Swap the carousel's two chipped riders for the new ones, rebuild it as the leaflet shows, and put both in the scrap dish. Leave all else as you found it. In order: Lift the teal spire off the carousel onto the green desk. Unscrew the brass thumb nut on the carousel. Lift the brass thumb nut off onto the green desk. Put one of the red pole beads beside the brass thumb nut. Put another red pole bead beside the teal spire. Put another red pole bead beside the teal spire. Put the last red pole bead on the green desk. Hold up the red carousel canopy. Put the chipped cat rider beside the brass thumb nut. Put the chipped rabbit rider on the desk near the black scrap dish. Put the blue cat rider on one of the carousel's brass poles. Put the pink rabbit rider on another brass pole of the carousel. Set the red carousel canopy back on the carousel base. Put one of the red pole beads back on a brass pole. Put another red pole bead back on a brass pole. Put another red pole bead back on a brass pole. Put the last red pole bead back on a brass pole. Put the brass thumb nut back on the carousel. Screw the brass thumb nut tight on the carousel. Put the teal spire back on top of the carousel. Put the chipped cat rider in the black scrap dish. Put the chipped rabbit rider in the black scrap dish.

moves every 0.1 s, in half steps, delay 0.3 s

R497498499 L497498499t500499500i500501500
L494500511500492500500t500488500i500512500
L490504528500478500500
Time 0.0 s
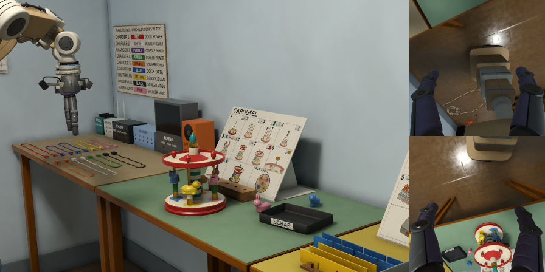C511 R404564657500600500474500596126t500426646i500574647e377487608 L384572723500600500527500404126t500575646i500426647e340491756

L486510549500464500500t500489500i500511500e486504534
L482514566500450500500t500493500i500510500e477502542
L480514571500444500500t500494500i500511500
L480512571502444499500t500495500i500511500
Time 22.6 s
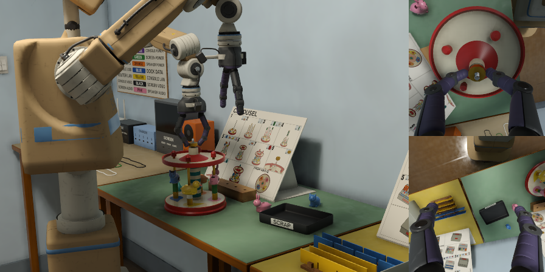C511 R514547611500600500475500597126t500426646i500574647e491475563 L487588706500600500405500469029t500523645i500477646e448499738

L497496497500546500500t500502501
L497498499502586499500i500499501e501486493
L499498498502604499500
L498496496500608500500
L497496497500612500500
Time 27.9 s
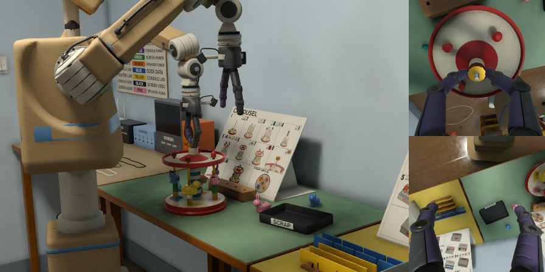C511 R514547611500600500475500597126t500426646i500574647e491475563 L487588706500600499555499417024t500520646i500480647e448496737

L497496497500392500500
L499496498500392500500
L499496498501392502500e507496491
L497496497501392502500e504488490
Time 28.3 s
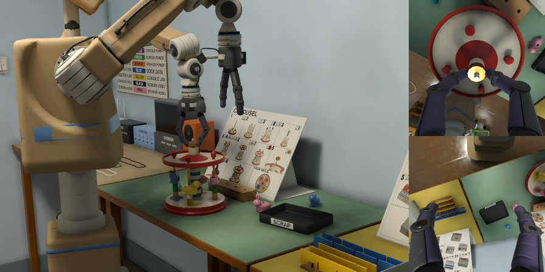C511 R514547612500600500475500597126t500426646i500574647e491475563 L487588706500600499597499474024t500520646i500480647e448498737

L497496497502392499500
L497496497500390500500e504504498
L497496497500390500500e504494494
L498496496500390500500
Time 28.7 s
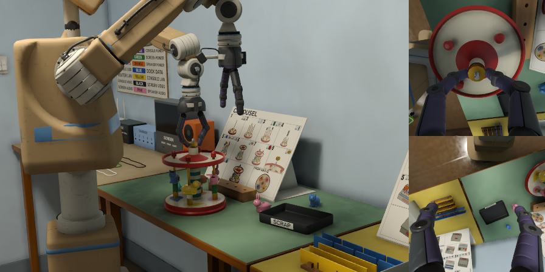C511 R514547611500600500475500597126t500426646i500574647e491475563 L487588706500600500579500562024t500521646i500480647e448498737

L498496496500394500500
L497496497500390500500e503500497
L497496497500388500500e500490496
L498496496500392500500
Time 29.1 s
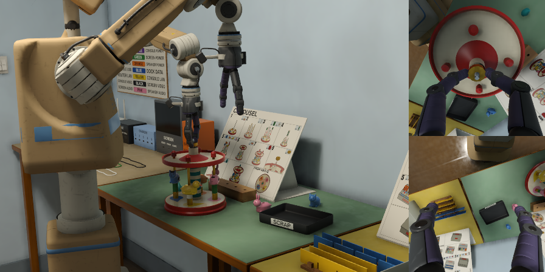C511 R514547611500600500475500597126t500426646i500574647e491475563 L487588706500600500518500598024t500521646i500480646e448498737

L498496496500390500500
L498496496499392498500e501496497
L498496496499390498500
L498496496500390500500e502502499
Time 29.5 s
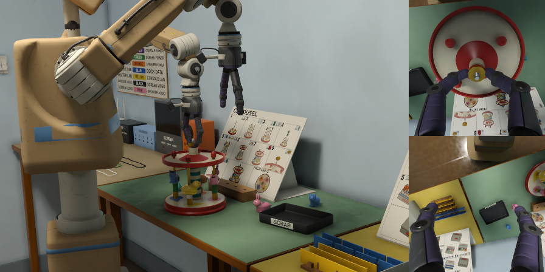C511 R514547611500600500475500597126t500426646i500574647e491475563 L487588706500600500432500573024t500521646i500480646e449499738

L499496498500392500500
L499496498500400500500
L498496496499436498500
hold
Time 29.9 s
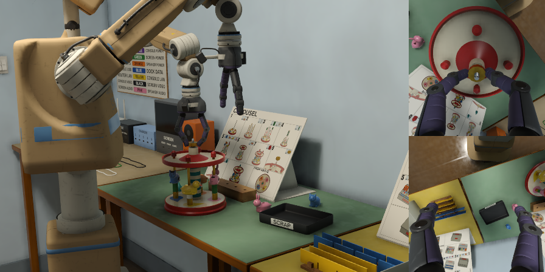C511 R514547611500600500475500597126t500426646i500574647e491475563 L487588706500600500400500499024t500521646i500480646e448499738

L497496497500496500500
hold
Lt500490496i500514495
Lt500497499i500505499
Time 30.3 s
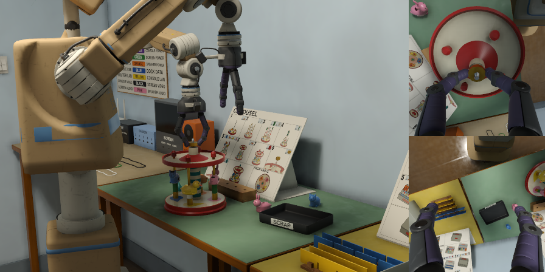C511 R514547612500600500475500597126t500426646i500574647e491475563 L487588706500600500404500471024t500520646i500480646e448500738

Lt500501500i500499500
L499496498t500503500i500497500
Lt500505500i500496500
Lt500506500i500495500
Lt500504500i500497500
Lt500501500
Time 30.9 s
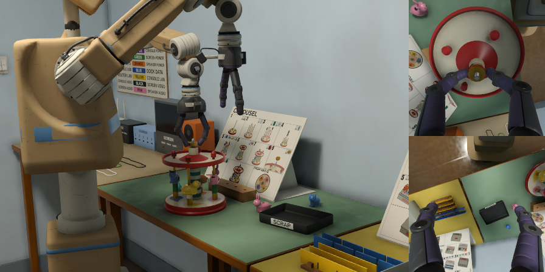C511 R514547611500600500475500597126t500426646i500574647e491475563 L487588706500600500404500471029t500523646i500477647e448500738

L497498497500508500500
L497498497500546500500e502492495
L497496499502586499500
L499496498502604499500
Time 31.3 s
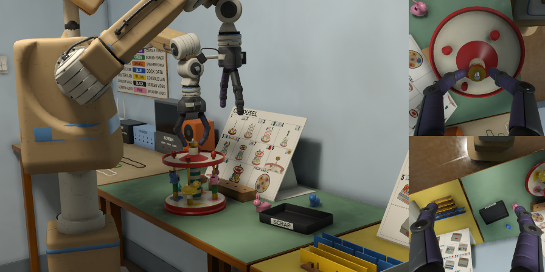C511 R514547611500600500475500597126t500426646i500574647e491475563 L487588706500600500404500472037t500527646i500474647e448500738

L498498496500608500500e503488492
L498496496500610500500
L497496499500610500500
L497498497500608500500
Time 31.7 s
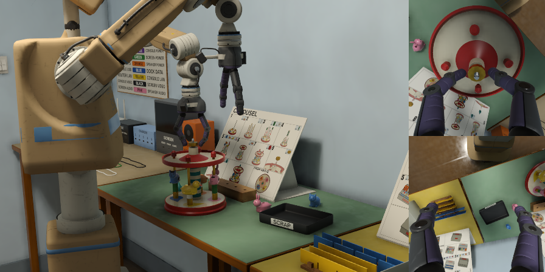C511 R514547611500600500475500597126t500426646i500574647e491475563 L487588706500600500406500534036t500527646i500474647e448498737

L498496496500608500500e502486490
L499496498500610500500
L497496499502608499500
L497496499502608499500
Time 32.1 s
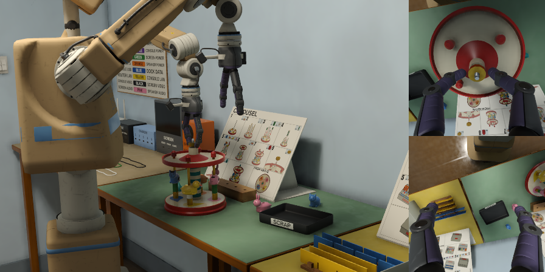C511 R514547611500600500475500597126t500426646i500574647e491475563 L487588706500600500463501593036t500527646i500474647e448496737

L497498497500606500500
L498498496500608500500
L499496498502608499500
L497496499502610499500e504506498
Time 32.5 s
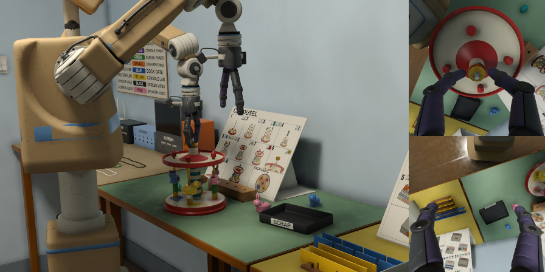C511 R514547611500600500475500597126t500426646i500574647e491475563 L487588706500600500552500585036t500527646i500474647e448493735

L497498497500610500500
L497498499500608500500
L499496498500610500500e504504498
L498496496500608500500
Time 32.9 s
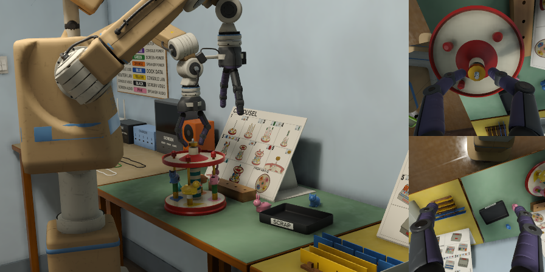C511 R514547611500600500475500597126t500426646i500574647e491475563 L487588706500600500595500530036t500527646i500474647e448492735

L497498499502606499500
L497498499502608499500e503500497
L497496497500608500500e503510503
L497496497500608500500
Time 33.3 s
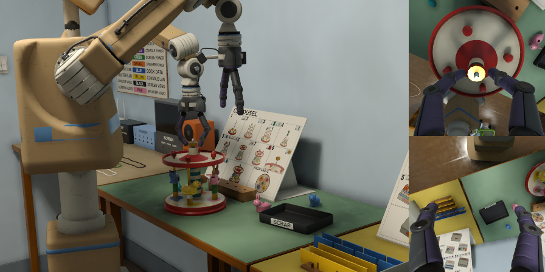C511 R514547611500600500475500597126t500426646i500574647e491475563 L487588706500600499586500450036t500527646i500474647e448493735

L499498498500608500500
L499498498500608500500e504504498
L499496498500608500500
L497496499500610500500
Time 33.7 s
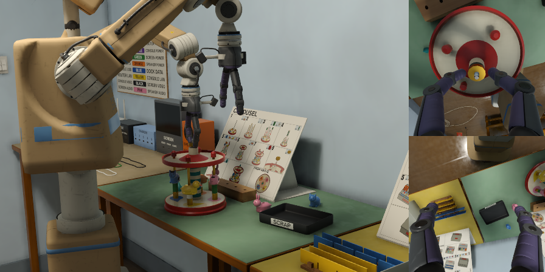C511 R514547611500600500475500597126t500426646i500574647e491475563 L487588706500600500521500402036t500527646i500474647e448493735

L497496497500602500500
L497498497500564500500
L499498498500524500500
hold
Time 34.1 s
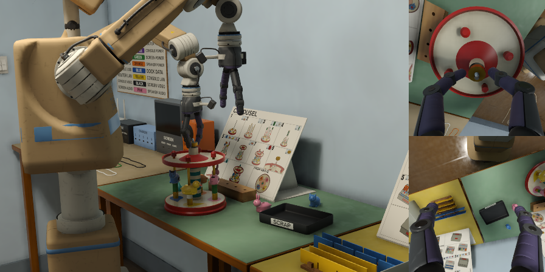C511 R514547611500600500475500597126t500426646i500574647e491475563 L487588706500600500444500417036t500527646i500474647e448492735

hold
Lt500494500i500506500
hold
Lt500494500
Lt500494500i500506500
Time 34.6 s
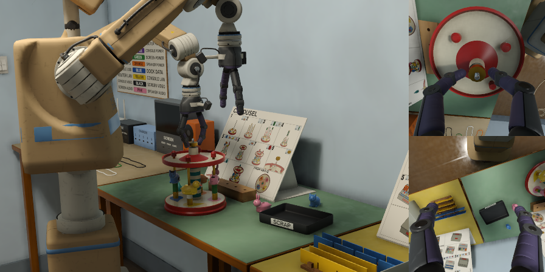C511 R514547611500600500475500597126t500426646i500574647e491475563 L487588706500600500429500430036t500527646i500474647e448492734

Lt500499500i500506500
Lt500496498i500505498
Lt500491496i500512495
Lt500486495i500517493
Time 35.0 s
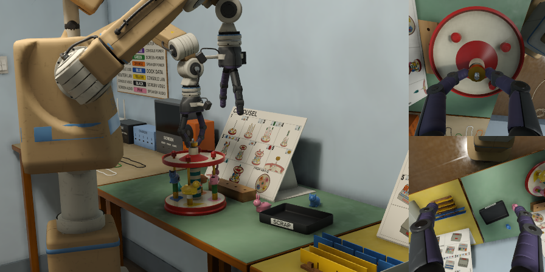C511 R514547611500600500475500597126t500426646i500574647e491475563 L487588706500600500429500430025t500521647i500479647e448492734

L497496497502492499500i500518493
L497496497502454499500
L497496499500412500500
L499496498499394498500
L498496496499392498500
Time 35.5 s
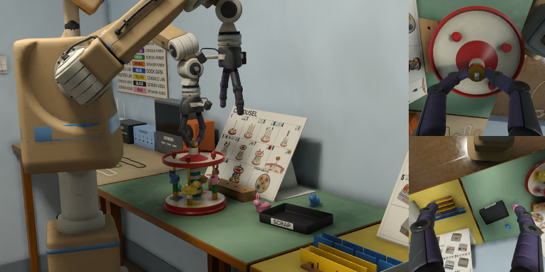C511 R514547611500600500475500597126t500426646i500574647e491475563 L487588706500600500434500425022t500520646i500481646e448492734

L497496497500392500500
L497496497500390500500e504510500
L497496497500390500500
L497496497500392500500
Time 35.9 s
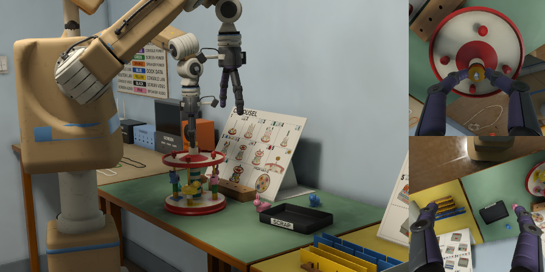C511 R514547611500600500475500597126t500426646i500574647e491475563 L487588706500600500507500400022t500519646i500481646e448495736

L498496496500392500500
L498496496500394500500
L498496496500392500500e504496494
L497496497500388500500e501488493
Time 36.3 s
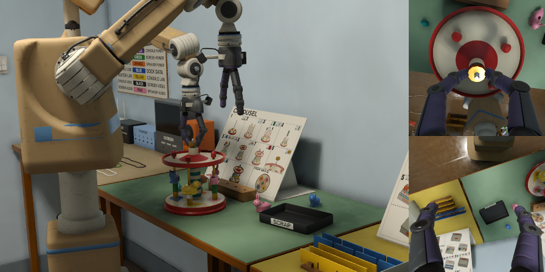C511 R514547612500600500475500597126t500426646i500574647e491475563 L487588706500600500585500447022t500519646i500481646e448498738

L498496496500392500500
L498496496500392500500
L498496496500392500500e504496494
L498496496500390500500
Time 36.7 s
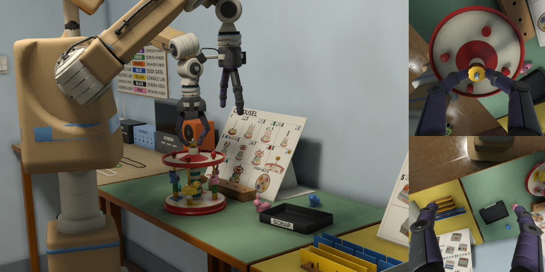C511 R514547611500600500475500597126t500426646i500574647e491475563 L487588706501600500599500516022t500520646i500481646e448497737

L498496496500390500500
L498496496500390500500e504504498
L498496496500390500500e503490492
L498496496500390500500
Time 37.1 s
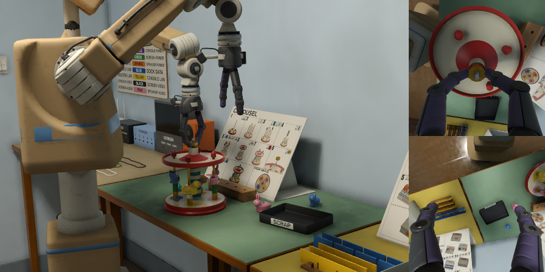C511 R514547611500600500475500597126t500426646i500574647e491475563 L487588706500600500555500583022t500520646i500481646e448498737

L498496496500392500500
L499496498500392500500e502500499
L499496498500392500500e500490496
L498496496500390500500
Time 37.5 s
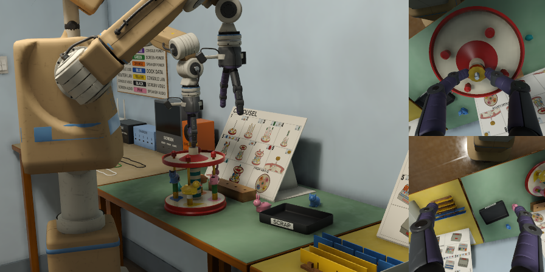C511 R514547611500600500475500597126t500426646i500574647e491475563 L487588706500600500465500594022t500520646i500481646e448499738

L498496496499394498500
L499496498499394498500e501496497
L497496499500392500500
L498496496500396500500e503500497
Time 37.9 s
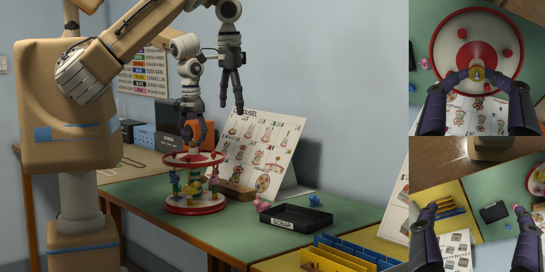C511 R514547611500600500475500597126t500426646i500574647e491475563 L487588706500600500412500547022t500520646i500481646e448498737

L499496498500438500500
L497496499500478500500
hold
hold
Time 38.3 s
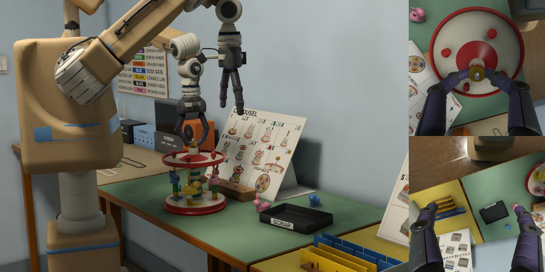C511 R514547611500600500475500597126t500426646i500574647e491475563 L487588706500600500404500473022t500520646i500481646e448498737

Lt500490496i500514495
Lt500497499i500505499
Lt500501500i500499500
Lt500503500i500497500
Lt500505500i500495500
Lt500506500i500494500
Lt500504500i500496500
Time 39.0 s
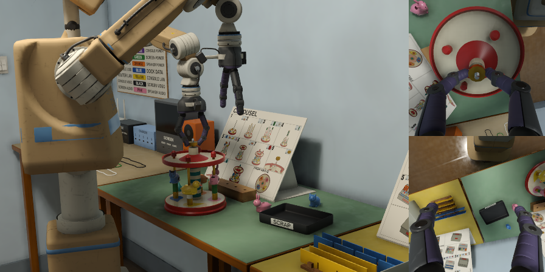C511 R514547611500600500475500597126t500426646i500574647e491475563 L487588706500600500405500470025t500521646i500479647e448498738

hold
L498498496500508500500
L498498496500546500500
L498496496500588500500
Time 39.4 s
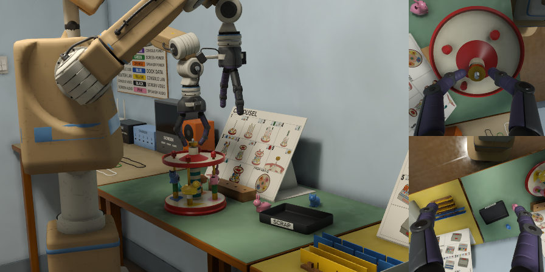C511 R514547611500600500475500597126t500426646i500574647e491475563 L487588706500600500405500470036t500527646i500474647e448498738

L497496497500604500500
L497498499502608499500e501486493
L497498499502608499500
L497496497500610500500
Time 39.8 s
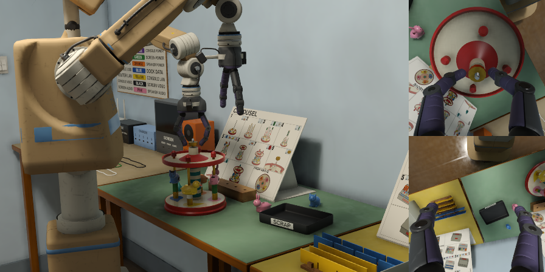C511 R514547611500600500475500597126t500426646i500574647e491475563 L487588706500600500401500514036t500527646i500474647e448498737

L498496496500608500500e502488490
L499496498500610500500
L497496499500610500500
L497498499500608500500
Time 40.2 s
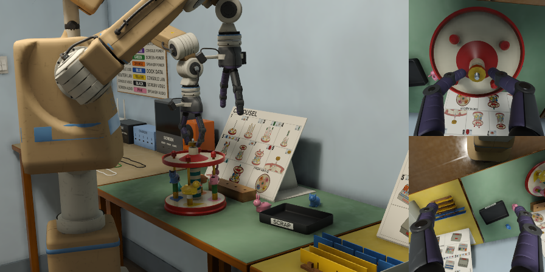C511 R514547611500600500475500597126t500426646i500574647e491475563 L487588706500600500452500588036t500527646i500474647e448494736

L499498498500610500500e505502496
L499496498502608499500
L497496497502608499500
L497496497500608500500e504506500
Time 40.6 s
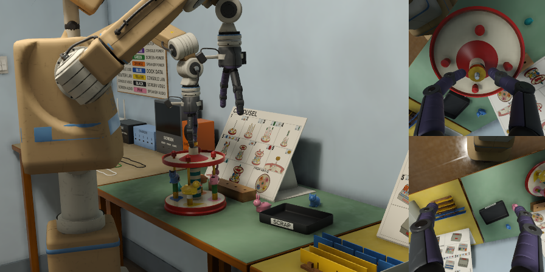C511 R514547611500600500475500597126t500426646i500574647e491475563 L487588706500600499533501594036t500527646i500474647e448493735

L497498499500610500500
L497498499500610500500
L498498496500608500500e505504496
L498496496502608499500
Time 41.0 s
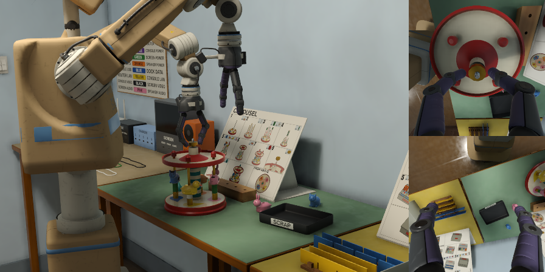C511 R514547611500600500475500597126t500426646i500574647e491475563 L487588706500600500587500548036t500527646i500474647e448493735

L497496499502608499500
L497496499500610500500e503504501
L497498499500610500500
L499498498500608500500
